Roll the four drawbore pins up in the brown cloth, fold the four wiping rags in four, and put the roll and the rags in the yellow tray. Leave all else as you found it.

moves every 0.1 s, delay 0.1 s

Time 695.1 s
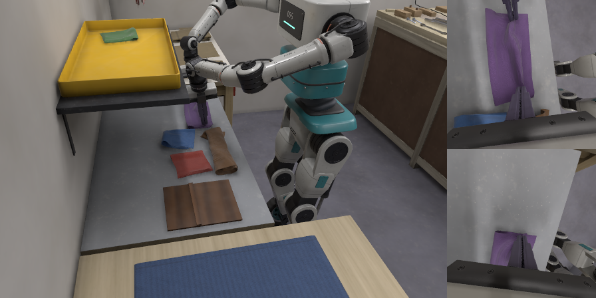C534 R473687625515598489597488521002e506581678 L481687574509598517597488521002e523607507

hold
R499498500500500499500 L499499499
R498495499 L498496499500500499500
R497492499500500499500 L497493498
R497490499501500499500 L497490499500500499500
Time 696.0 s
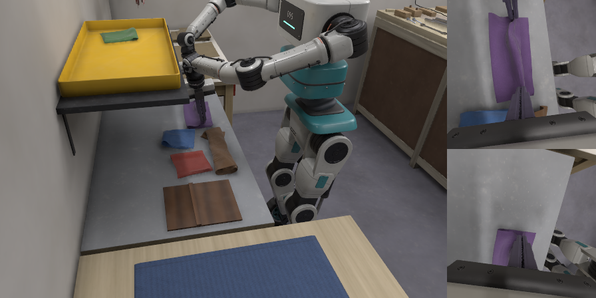C534 R471683624517598490597485521002e506580677 L480683574511598517597485521002e522605508

R498499499 L498500500
R497504499 L497504499
R497507500 L496507499
R496508500 L496508499
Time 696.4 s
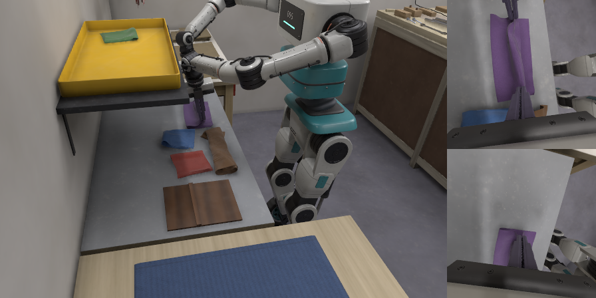C534 R470682624518598490597484521002e505580676 L479682574512598517596485521002e522604508

R496509499 L496508500e500500505
R496509499 L496508499e500499505
R496507499 L496507499
R498505500 L498506500
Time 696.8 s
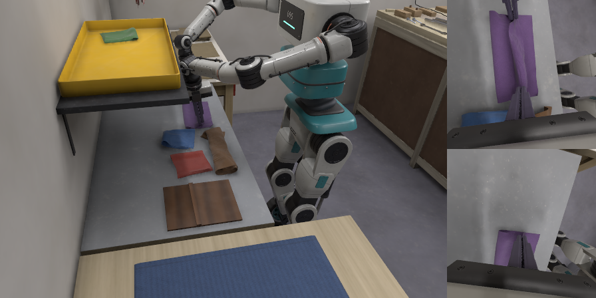C534 R469686624518598490597484521002e504582674 L477685573512598517596485521002e522605511

R502504501 L501504500
R505502501 L504503500
R508501502 L506502500
R508500502 L507501501
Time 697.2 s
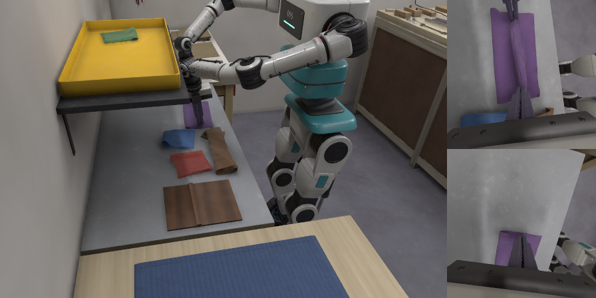C534 R469687624518598490597484521002e504582674 L477687574512598517597485521002e522606511

R508500502500500501500 L508501502500500500500
R507501502 L507501501
R506501501 L505500501500500501500
R504500501500500500500 L504501501
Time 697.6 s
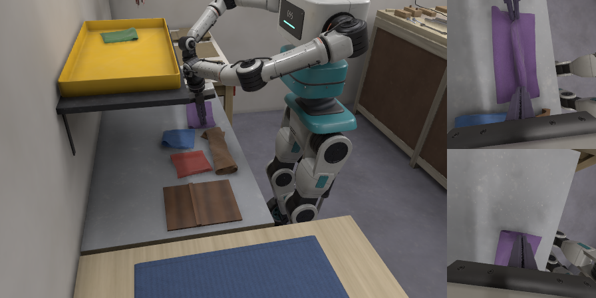C534 R472687624517598490597485521002e506582677 L480687574511598517597485521002e523606509

R503500501 L502501500
hold
hold
hold
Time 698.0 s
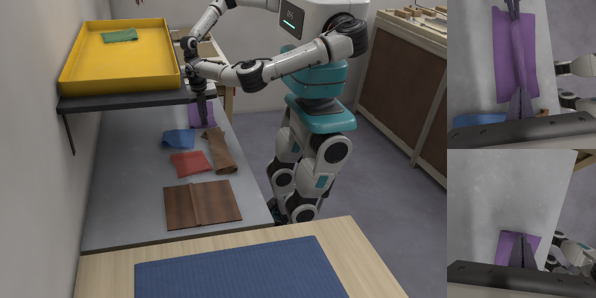C534 R474687625517598490597486521002e506582678 L481687574510598517597486521002e523606507

R499498500500500501500 L499498500500500501500
R497495500500500502500 L498495500499500502500
R495492499499500503500 L496492499499500503500
R494489498499500504500 L494489499499500504500
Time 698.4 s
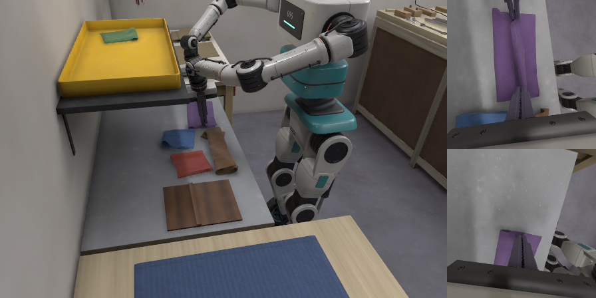C534 R473686625515598490597487521002e507581679 L481686574509598517597488521002e523606507

R492486498499500506500 L492487498499500505500
R491485497498500507500e506490508 L491485498499500507500
R488484497498500509500 L490483498498500509500
R487483497498500510500 L488482498498500510500
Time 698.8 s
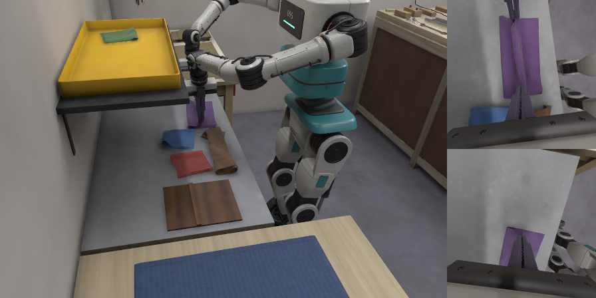C534 R469680624505599487598498521002e509578681 L477680573499599515598498522002e522603504

R487483498498500510500 L486483497498500510500
R486485497498500510500 L486486497498500510500
R485487497498500510500 L486487497498500510500
R485488497498500510500 L486488497498500509500
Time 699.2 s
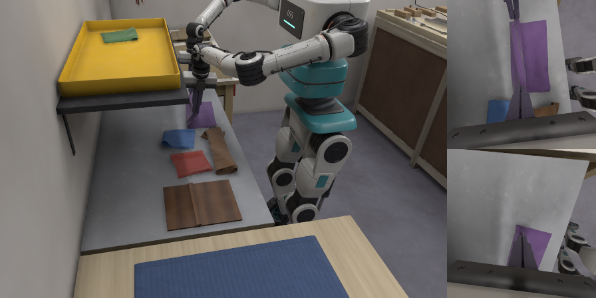C534 R464674623492598485597511521002e513575685 L472673572485598512597512521002e521598501

R485491497498500509500 L485491497498500508500e497490499
R485495497498500508500 L486496497498500508500
R485502497498500506500 L486502497498500507500
R485509496499500505500e494502495 L486508497499500505500
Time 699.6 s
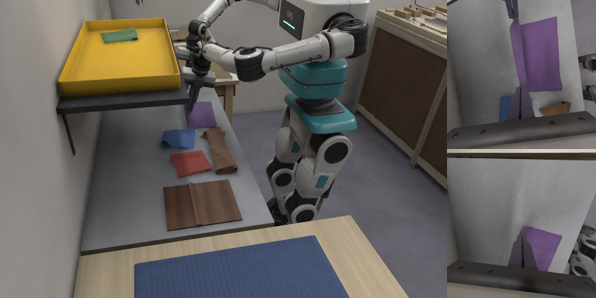C534 R456670621477596481594526520002e515575687 L465670571472595509594526521002e520595500

R485515497499500504500e491501491 L487514497499500504500
R486517497499500504500e491505492 L487517497499500504500
R487517498 L488518497
R487516497 L488517498
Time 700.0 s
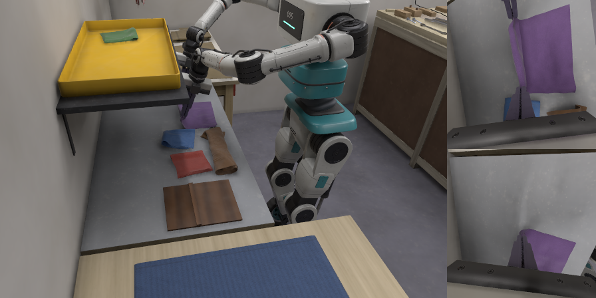C534 R450676620472594480593531520002e512577684 L459676569466594507593532520002e521597502

R488517497 L489517498501500500500
R489516497500500499500 L490516498501500499500
R492514499501500498500 L493514498
R494512499501500498500 L494512499500500498500
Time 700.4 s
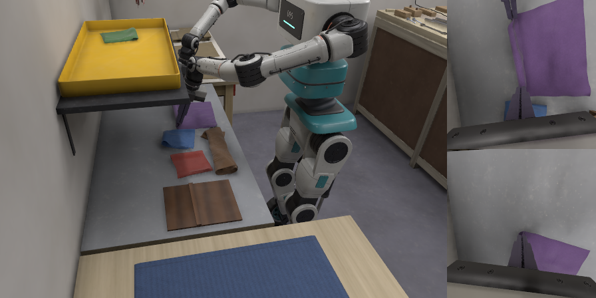C534 R445683618473594480593530520002e508580679 L455683568468594508593530521002e521601505

R495509499 L495510499500500498500
R495507499500500499500 L495507499501500498500
R494504499500500499500 L495505499
R494502499 L494503498
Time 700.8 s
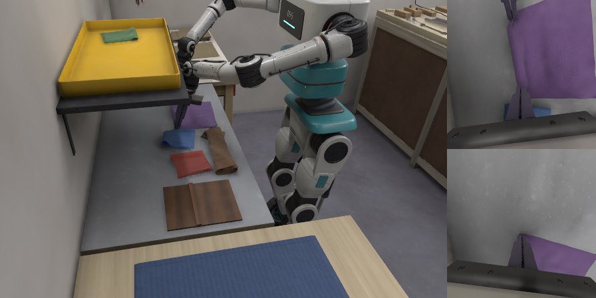C534 R443687618476595481594528520002e505583676 L452687568470595509594527521002e522603509

R495502500 L496502498
R497502500501500500500 L497501499
R498501500
hold
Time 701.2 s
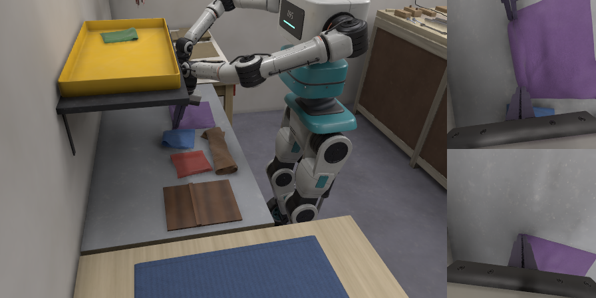C534 R441687618476595481594528520002e504583674 L451687568470595509594527521002e522604510

hold
R499500500500500500510 L499501499499500501510
R499500500499500501512 L498501499499500502512
R498499499499500503500 L498500500499500503500
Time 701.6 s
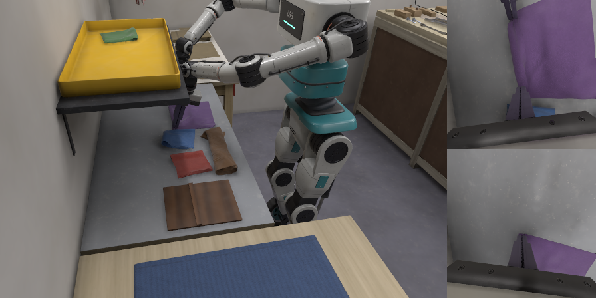C534 R441687618476595481594528520002e504583674 L451687568470595508594528521002e522604510

R497499499499500504520 L497499500499500503520
R495498498499500504500 L496498499499500503500
R495499498500500504505 L495498499499500504525
R494498498500500504500 L493498499499500505500
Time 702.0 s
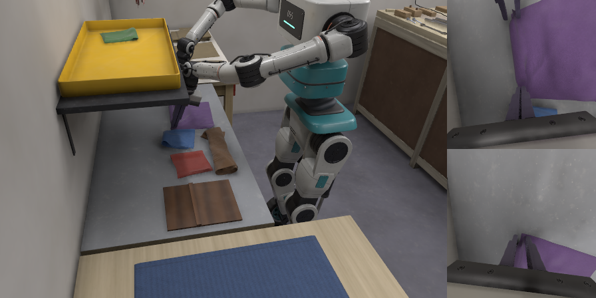C534 R439687617470593480592533520027e504583675 L449687567465593507592533520002e522603510

R492498498500500505500 L492498499498499505527
R489498498500501507500 L490498498497499506500
R488498497500501507503e497498496 L488497498497499506503
R487497497500501506500 L486497497497499506500
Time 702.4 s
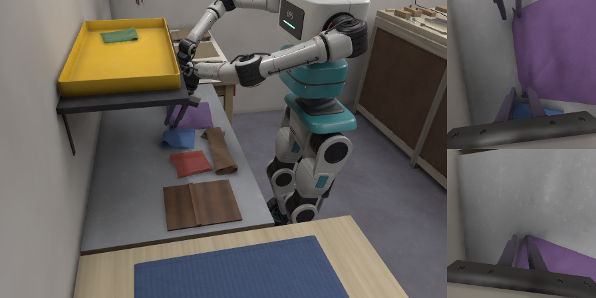C534 R436686616463591480589541519030e504583675 L445686567457590503589541520030e522603510

R486497497500501506500 L486498497497500505500
R485499497500501506500 L486499497498500505500
R485499497500500505500 L486499497498499505500
R488498497500500505500 L488499497498499504500
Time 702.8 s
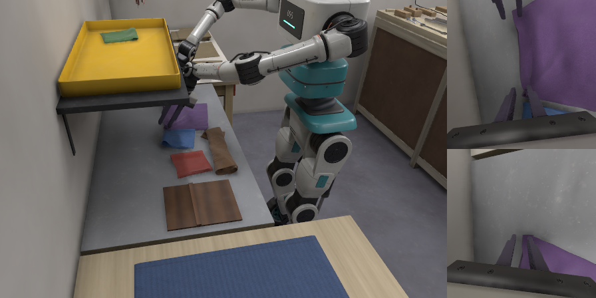C534 R429685615455587481585549518030e503584673 L439685565450587500585549519030e522603513

R491497498500501505500 L491497498499500504500
R495493499500500504500 L495493499499500504500
R498488500500500503503 L498488499499500503503
R500485501 L500486500499500502500e496490494
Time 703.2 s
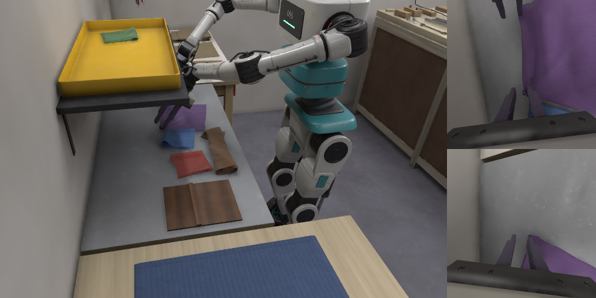C534 R426683614449584481582554518030e503585673 L436683565446584498582554518030e522603515

R502487501 L502486501
R509491501501500497500 L509491502500499496500
R518495502502501493500e499488500 L517495504501499492500
R526497502503501491500e500488501 L525497507501499490500
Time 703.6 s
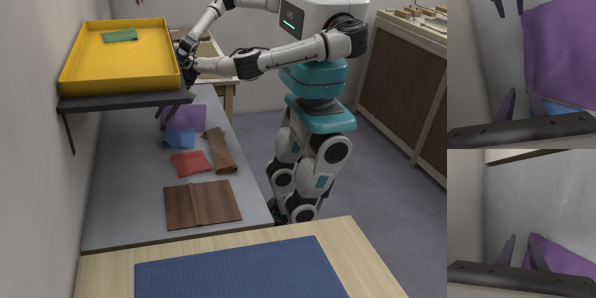C534 R429678614451585482584552518033e504582675 L438678565448585497584552519033e520599512

R530499502504501490500 L529498508500499490500
R529501503504500490503 L528500508500500489500
R526502502504500489500 L525502507501500489503
R523504501504501489500 L522505506501499488500
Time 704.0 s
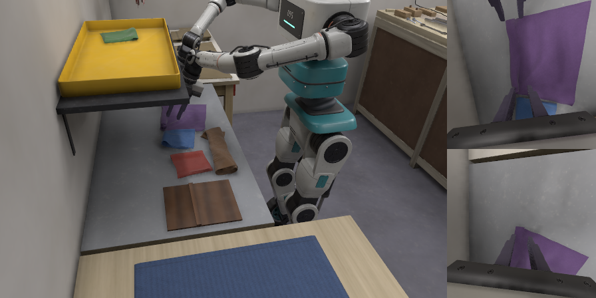C534 R440677615462591486589540519033e505578676 L449677568460591497590540519033e520597512

R521507501504501489500 L520507506501499488500
R520509501503500489500 L519509506502500488500
R518510501503500489500 L517511505502500489500
R513509501503500491500 L513510503501500491500
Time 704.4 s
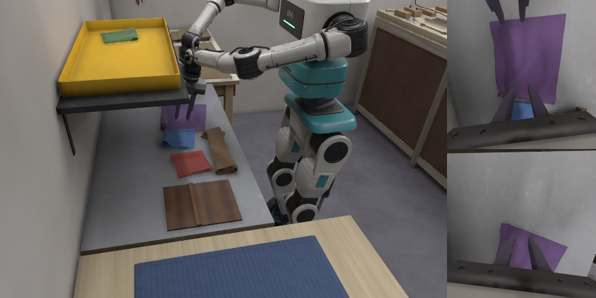C534 R450680616479598492595522521036e504578674 L459680571479598500595521521036e520599514

R509507500502500494500 L508506503500500494500
R505504500501500497500 L504503501
L502501501
hold
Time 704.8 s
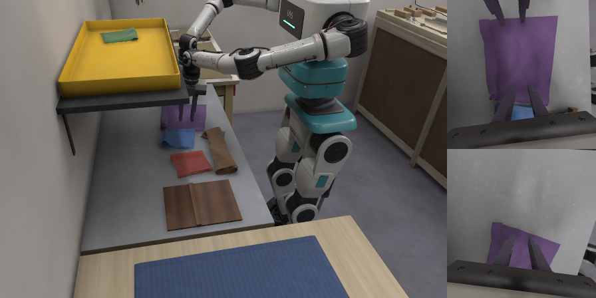C534 R454683616487599495597514521036e502579672 L462683572486599500597514521036e521601518

hold
R498501499500502500500 L495500497500501501500
R496501497500504500500 L490500495500503503500
R496502496500505501500 L487501493499505505500
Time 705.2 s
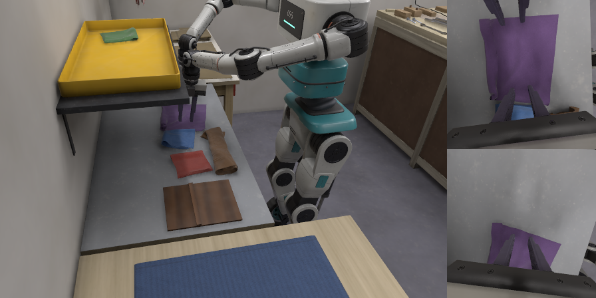C534 R453683616487599495597514520036e502579671 L461683572485599500597515520036e521601517

R495502496500506501500 L486502492499507506500
R496503496500507501500 L486502493499507506500
R496504496501508501500 L487503495499507505500
R497505498501506500500e494499490 L490503497499506504500
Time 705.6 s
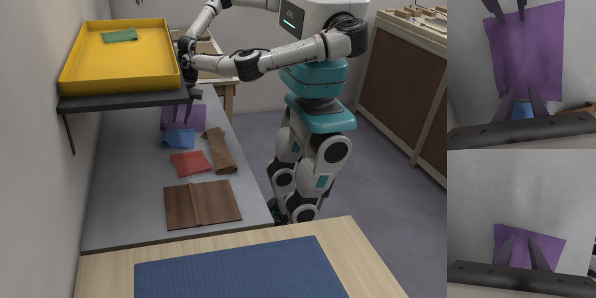C534 R451684614485599497598515509036e500580669 L455684568476597500597523510036e521601515

R498506499501504500500e496500493 L493504498499504503500e499499499
R498506499501503500500e497503494 L495506499499503501500
R499507500501502499500 L496507500499502500500
R499506500 L498507500
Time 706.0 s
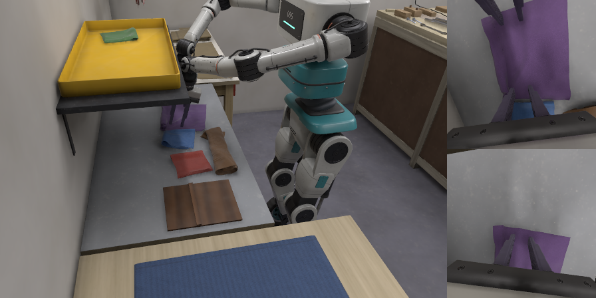C534 R450686613485599499599515504036e498580665 L452685567473596501596527504036e521601515

R500505500500501499500 L499505500
R500502500500501500500 L499502500500500499500
hold
hold
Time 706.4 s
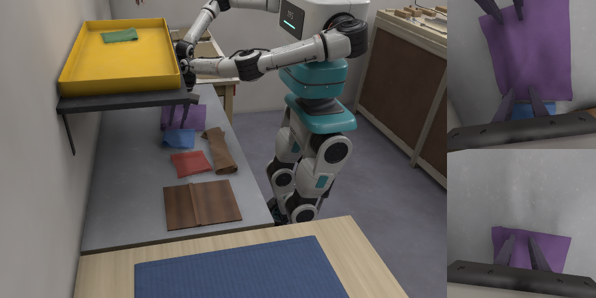C534 R450688614486599500599514502036e498581664 L451687567475597500597525503036e521602518

hold
R501501501500499499500 L502501501
R502502502 L505502502500499499500
R504502503500498499500 L508502503500498497500
R506502504500497498500 L510502504500497496500
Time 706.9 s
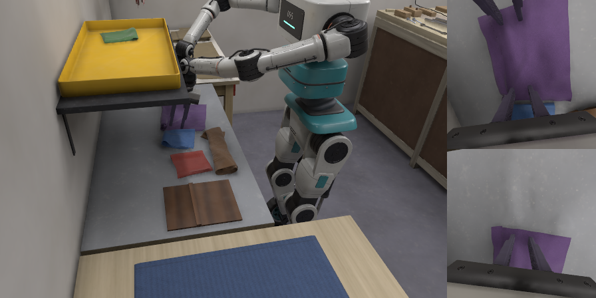C534 R450688614487599500599513503036e498581664 L452687568475597500597525503036e521602518

R506502505500497497500 L510502504500497496500
R506502504500497497500 L510502504500497496500
R506502504501497498500 L511502504500497496500
R506502504501497498500 L511502504501497496500
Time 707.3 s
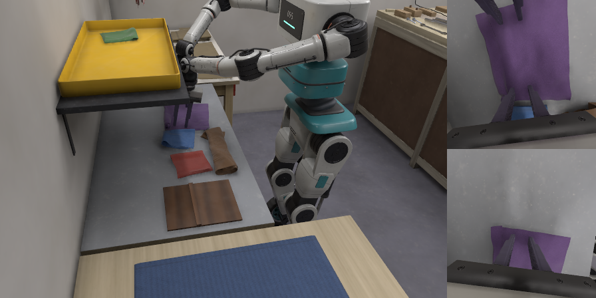C534 R453689615490600499599510507036e498581666 L456688569480598499598520507036e522602520

R506502504500497498500 L510502504501497496500
R506502504500497497500 L510502504501497496500
R506502504500497497500 L511502505500497495500
R506502504500497498500 L510502504500497495500
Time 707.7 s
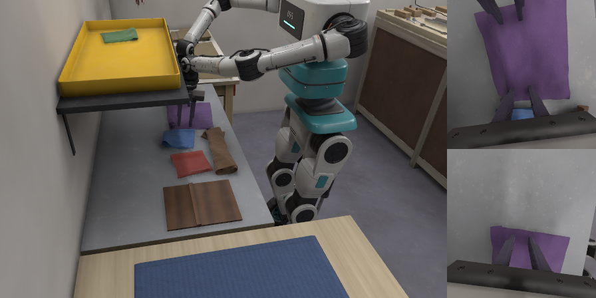C534 R455689617494600500599506512036e499581667 L461688571487599499598513512036e522603521

R506502503500497498500 L510502503501497496500
R506502503501498498500 L510502503501497496500
R506502503501498498500 L510502503501498496500
R506502503500497498500 L510502503500498497500
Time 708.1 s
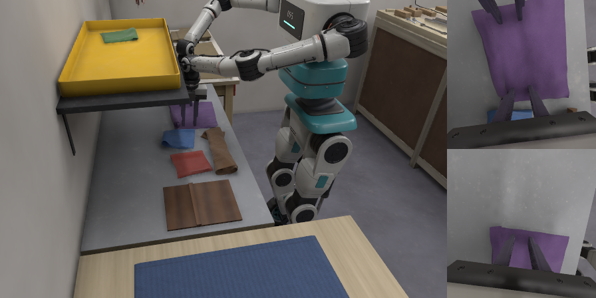C534 R457689618497600500599503516036e499582668 L465689572493600500598507516036e522603522

R506502503500497498500 L509502503500497497500
R506502503500497499500 L508502503501497497500
R505502502500498499500 L507502502501498497500
R504502501501499499500 L505502501
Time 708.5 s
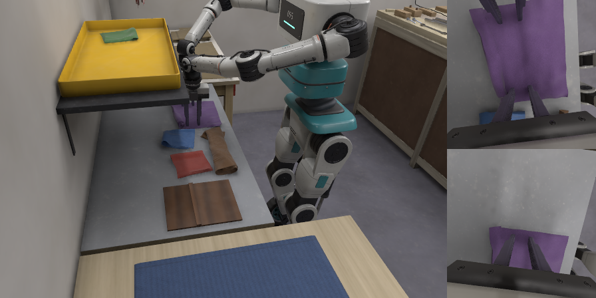C534 R460689619499600500598501520036e500582669 L469689574498600500598502520036e523604523

R502502501 L503502501
hold
R501502501
hold
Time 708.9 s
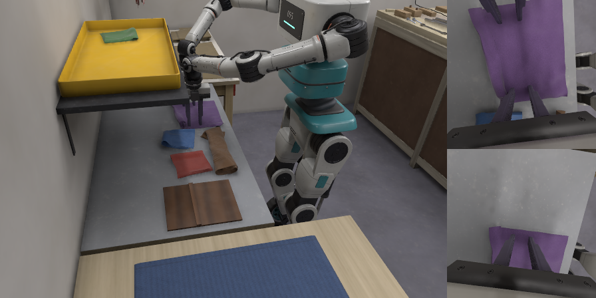C534 R461689619500600501598500521036e500581668 L471689574500600501598500521036e523604522

R501502501500500499490 L500502500500500500491
R501502501500500499490
R501502500500500500490
hold
L500502500500500500503
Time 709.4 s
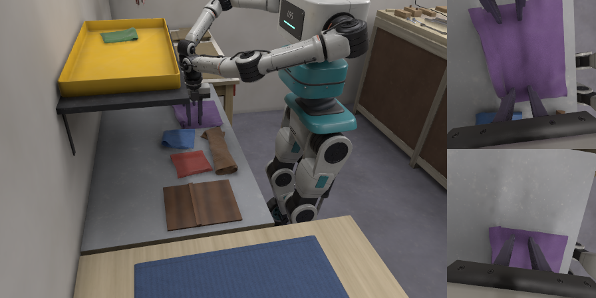C534 R461689619500600501598500521035e500581668 L471689574500600500598500521027e523604522

R500502501500500500504
R500502501500500500497 L500502500500500500496
hold
hold
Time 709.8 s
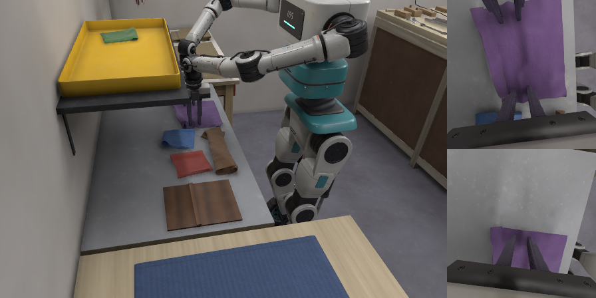C534 R461689619500600501598500521030e500581669 L471689574500600500598500521027e523604522

hold
L499502500500500500491
hold
L499502500500500500503
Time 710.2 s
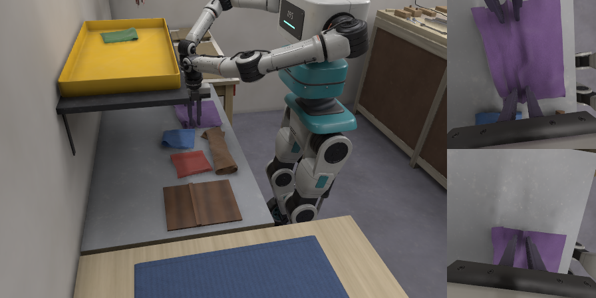C534 R461689619500600501598500521024e500581669 L471689574500600500598500521021e523604522

R499502501500500499492 L499502500500500500496
hold
hold
hold
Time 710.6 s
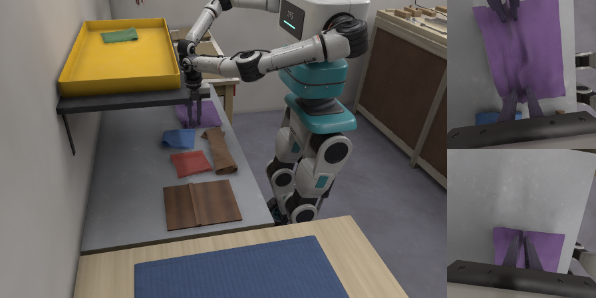C534 R461689619500600501598499521015e500582668 L471689574500600500598500521024e523604523

hold
hold
R500502500500500500495 L500502500501500500493
hold
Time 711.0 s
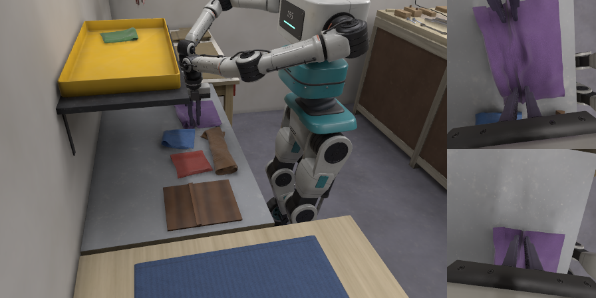C534 R461689619500600501598500521015e500582668 L471689574500600500598500521017e523604523

L499502500500500500500
hold
hold
hold
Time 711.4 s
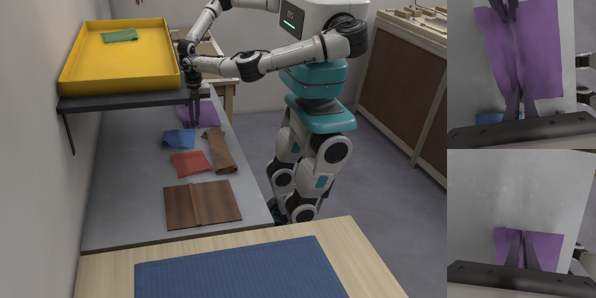C534 R461689619500600501598500521011e500582668 L471689574500600500598500521011e523604523

R500502501500500500496 L500502500500500500497
L500502500500500500497
R500502500500500500504
L499502500500500500497
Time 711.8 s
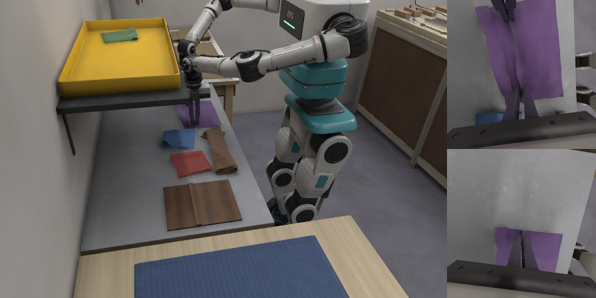C534 R461689619500600501598500521004e500582668 L471689574500600500598500521011e523604523

hold
hold
R500502501499500500495 L499502500501500500495
hold
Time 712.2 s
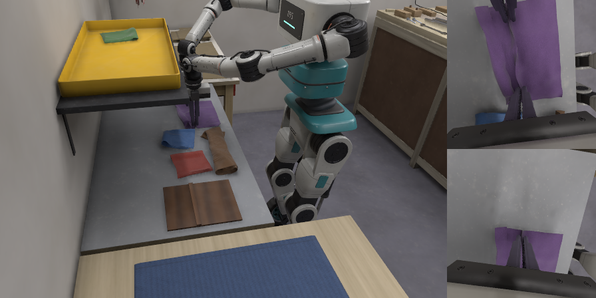C534 R461689619500600501598500521006e500582668 L471689574500600500598500521005e523604523

L500502499500500500500
hold
L499502500
hold
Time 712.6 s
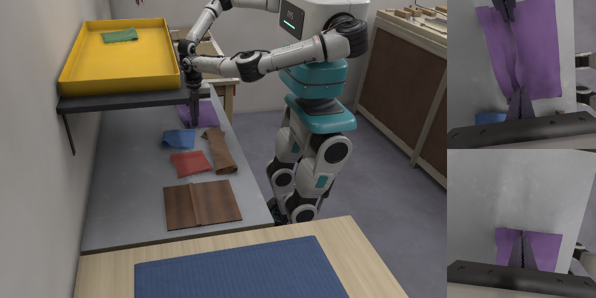C534 R461689619500600500598500521002e500582669 L471689574500600501598500521002e523604522

hold
R501497501500500502500 L499497500500500503500
R501491501499500505500 L500491499499500506500
R500484500498500508500 L499483499499500509500e494489479
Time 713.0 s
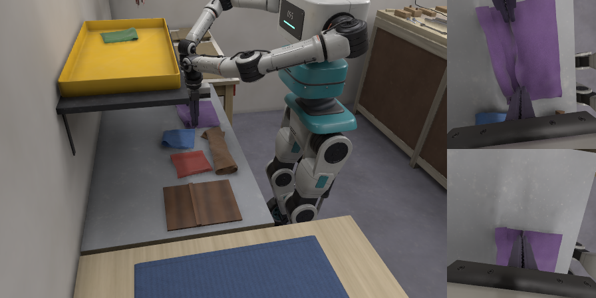C534 R461689619499600500598501521002e501581670 L471689574499600500598501522002e522604521

R499479500497500510500 L499479500499500510500
R498478499496500511500 L499478499499500510500
R498478499497500510500e513490516 L498478499499500510500
R497478499497500509500e512489514 L497477499498500509500
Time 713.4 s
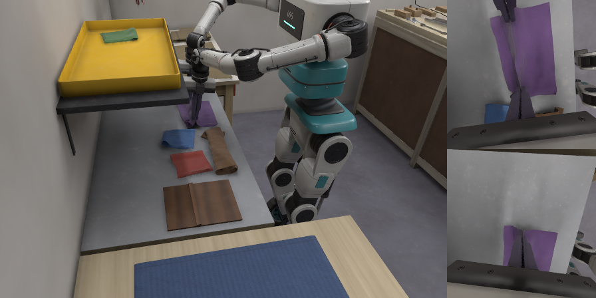C534 R461681619484599496596516521002e506577678 L471681574484599499596516521002e520600512

R496477499498499508500 L497478499498500508500
R495477500498499507500 L495477499499501507500
R494477499498500506500 L493477499499501507500
R493478498498500506500 L492478498499500507500
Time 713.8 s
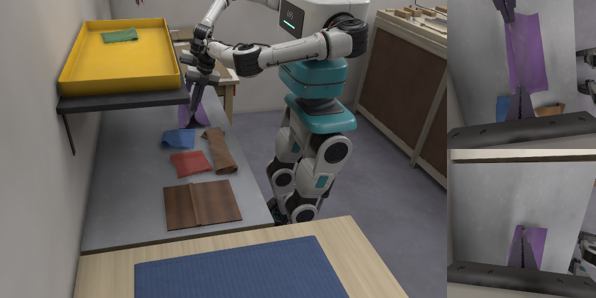C534 R459672619473596492594528521002e511573683 L469672574472596497594528521002e519594508

R491479498498500507500 L492479498499500507500
R490480498498500507500 L491480498499500507500
R489481498498500507500 L488481498499500507500
R486483497497499507500 L486483497499500507500e499488497
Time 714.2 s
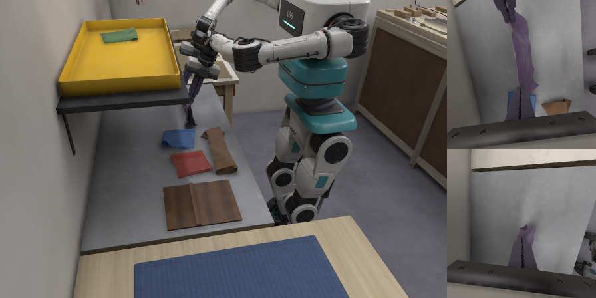C534 R456661618463592489590539519002e515572687 L465661573461592496590539520002e518590506

R483485496497499507500 L483485496499501508500
R485488497498500506500 L485489497500501506500
R489493498499500504500 L489493498500500504500
R494496499 L494496498
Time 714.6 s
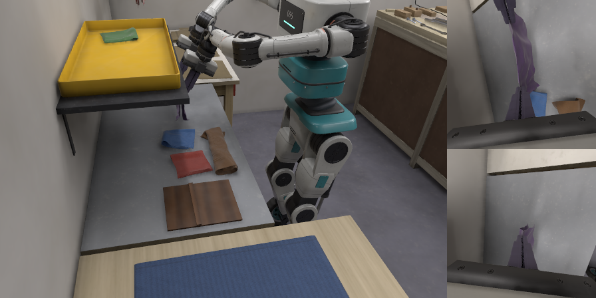C534 R450655617455588486586547519002e516571688 L460655572452588495586548519002e518586505

R498499499 L498499500500500501500
L500500500
hold
hold
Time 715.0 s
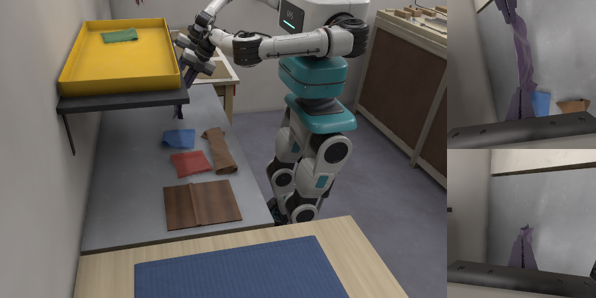C534 R448653616453587485585550518002e516571688 L457653571450586495585550519002e518585505

hold
hold
hold
hold
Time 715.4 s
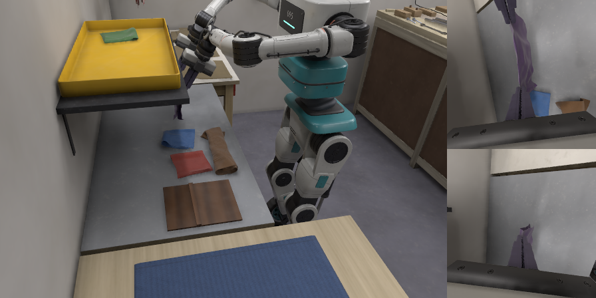C534 R448653616453587485585550518002e516571688 L457653571450586495585550519002e518585505

hold
hold
hold
hold
